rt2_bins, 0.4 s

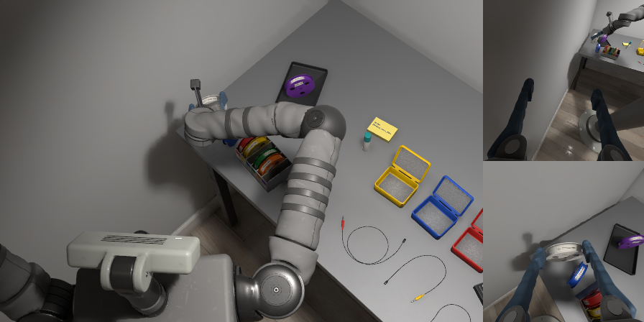R 668 -83 172, 73 1 -68, 19 -96 19, 81. L 165 507 361, 76 -39 -52, -51 -86 -10, 124. Camera -296 -277 1594, 47 7 -88, -6 -99 -11

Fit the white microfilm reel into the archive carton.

0 79 80 141 140 131 153 101 128 128 128 128 128 128 0
